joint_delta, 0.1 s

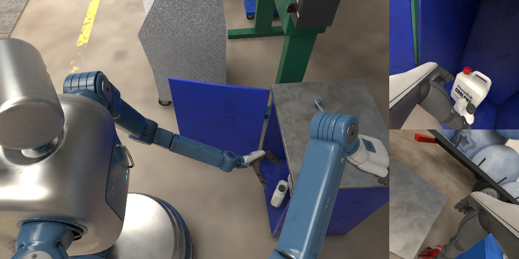R joints 75 13 -58 88 38 -98 55, 841 33 899, 0 0 -100, 100 0 0, 136, tips 21 -15 175, 30 148 177, 6 149 178, -18 150 173, -40 147 146. L joints 4 21 -22 71 -38 -25 135, 752 328 290, 63 -40 -66, -54 -84 0, 136, tips 22 16 175, 30 -146 178, 6 -149 178, -18 -150 173, -40 -147 146. Torso joints 169. Camera 438 -358 1711, -5 57 -82, 100 -2 -7

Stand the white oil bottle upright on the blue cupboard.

R503500502500502497499500 L498504497509507493497499t500500501i500497499m500500500l500500500 T474
